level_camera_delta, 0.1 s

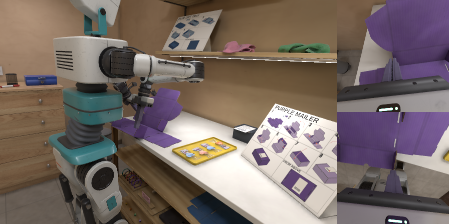R -155 368 1027, -19 96 -19, 72 0 -69, 0. L -182 382 1338, 42 79 44, 72 0 -69, 2. Base. Camera 459, 1 26 96, 100 -5 0

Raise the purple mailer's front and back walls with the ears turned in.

R516495517505501495500 L495502495508500492498 B500500500
